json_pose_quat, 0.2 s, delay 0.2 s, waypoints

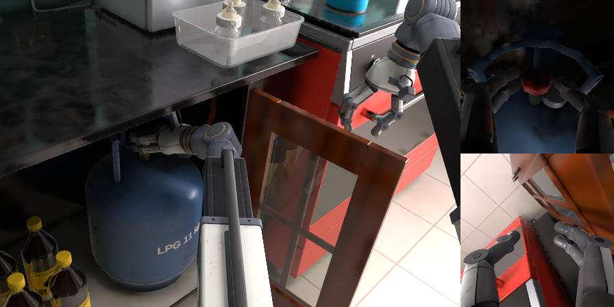R 664 -83 710, -2 24 -97, -14 96 24, 52, tips 0 -35 146, 12 34 146, -12 34 146. L 770 367 574, 61 69 -39, 75 -67 0, 51, tips 0 35 146, 12 -34 147, -12 -34 147. Camera -130 227 1174, 82 -5 -58, 1 -100 10
{"right": {"position": [0.664, -0.083, 0.710], "rotation": [0.003, 0.069, -0.990, -0.121], "gripper": 0.052, "thumb": [0.000, -0.035, 0.146], "index": [0.012, 0.034, 0.146], "middle": [-0.012, 0.034, 0.146]}, "left": {"position": [0.770, 0.367, 0.574], "rotation": [0.226, -0.760, -0.341, -0.505], "gripper": 0.051, "thumb": [0.000, 0.035, 0.146], "index": [0.012, -0.034, 0.147], "middle": [-0.012, -0.034, 0.147]}}

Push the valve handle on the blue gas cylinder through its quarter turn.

{"right": {"position": [0.664, -0.083, 0.711], "thumb": [0.000, -0.035, 0.145], "index": [0.012, 0.034, 0.147], "middle": [-0.012, 0.034, 0.147]}, "left": {"position": [0.768, 0.392, 0.571], "rotation": [0.223, -0.760, -0.331, -0.513], "index": [0.012, -0.033, 0.146], "middle": [-0.012, -0.033, 0.146]}}
